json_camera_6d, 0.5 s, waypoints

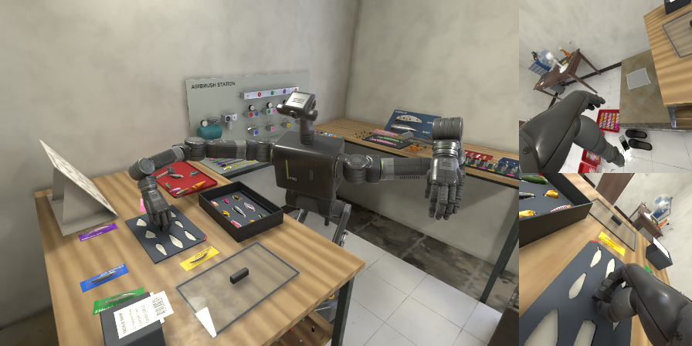R -354 194 1037, 0 91 41, 65 31 -70, 13, tips 15 32 124, 23 60 125, 6 60 125, -10 40 64, -21 39 58. L 495 89 803, 0 91 41, 36 -38 85, 96, tips 15 12 123, 21 -106 124, 4 -106 125, -13 -107 122, -28 -104 102. Base. Camera 625, 0 -91 -41
{"right": {"position": [-0.354, 0.194, 1.037], "rotation": [0.761, -0.262, 0.594, 0.649, 0.309, -0.695], "gripper": 0.013, "thumb": [0.015, 0.032, 0.124], "index": [0.023, 0.060, 0.125], "middle": [0.006, 0.060, 0.125], "ring": [-0.010, 0.040, 0.064], "little": [-0.021, 0.039, 0.058]}, "left": {"position": [0.495, 0.089, 0.803], "rotation": [-0.935, -0.147, 0.323, 0.355, -0.380, 0.854], "gripper": 0.096, "thumb": [0.015, 0.012, 0.123], "index": [0.021, -0.106, 0.124], "middle": [0.004, -0.106, 0.125], "ring": [-0.013, -0.107, 0.122], "little": [-0.028, -0.104, 0.102]}, "base": [0.000, 0.000, 0.000]}

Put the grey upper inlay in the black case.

{"right": {"position": [-0.346, 0.130, 1.017], "rotation": [0.764, -0.261, 0.590, 0.645, 0.310, -0.698], "gripper": 0.000, "thumb": [0.018, 0.056, 0.115], "index": [0.022, 0.047, 0.121], "middle": [0.006, 0.048, 0.120], "ring": [-0.010, 0.040, 0.059], "little": [-0.021, 0.039, 0.054]}, "left": {"position": [0.494, 0.089, 0.803], "rotation": [-0.935, -0.147, 0.323, 0.355, -0.380, 0.854], "gripper": 0.096, "thumb": [0.015, 0.012, 0.123], "index": [0.021, -0.106, 0.124], "middle": [0.004, -0.106, 0.125], "ring": [-0.013, -0.107, 0.122], "little": [-0.028, -0.104, 0.102]}, "base": [0.000, 0.000, 0.000]}
